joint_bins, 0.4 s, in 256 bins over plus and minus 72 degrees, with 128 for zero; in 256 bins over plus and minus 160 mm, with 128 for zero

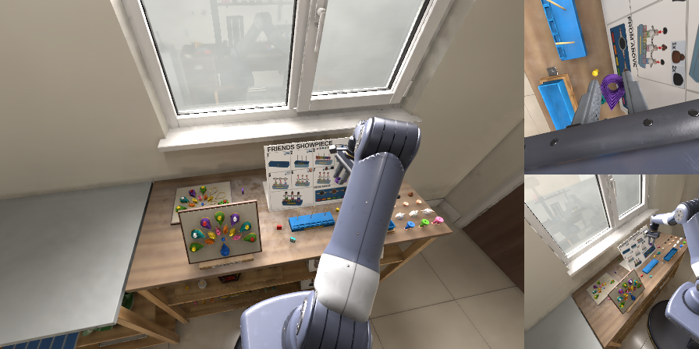R joints 33 56 56 8 74 -131, 547 -281 168, -2 17 -98, 100 10 0, 30. Torso joints 497. Base. Camera 22 138 785, 69 -12 -71, -17 -98 0

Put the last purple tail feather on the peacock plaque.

117 114 154 128 111 158 55 128 128 128 128
